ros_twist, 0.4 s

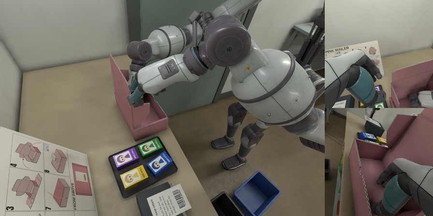R 794 -10 823, 0 0 -100, 46 89 0, 56, tips 21 20 153, 30 96 154, 5 96 154. L 799 195 1103, 10 -38 -92, -98 -22 -1, 35, tips 21 -31 153, 30 -86 154, 6 -87 154. Base. Camera 892 565 1474, -24 -62 -75, -96 28 7

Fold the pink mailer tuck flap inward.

right_twist: {linear: {x: 0.000, y: 0.000, z: 0.000}, angular: {x: 0.00, y: 0.00, z: 0.00}}
right_gripper: {position: 0.056}
right_thumb: {thumb_x: 0.001, thumb_y: -0.003, thumb_z: 0.002}
right_index: {index_x: 0.000, index_y: 0.000, index_z: 0.000}
right_middle: {middle_x: 0.000, middle_y: 0.000, middle_z: 0.000}
left_twist: {linear: {x: 0.087, y: -0.152, z: 0.076}, angular: {x: 0.69, y: 0.10, z: 0.00}}
left_gripper: {position: 0.034}
left_thumb: {thumb_x: 0.000, thumb_y: 0.000, thumb_z: 0.000}
left_index: {index_x: 0.000, index_y: 0.003, index_z: 0.001}
left_middle: {middle_x: 0.000, middle_y: 0.004, middle_z: 0.001}
cmd_vel: {linear: {x: 0.000, y: 0.000}, angular: {z: 0.000}}
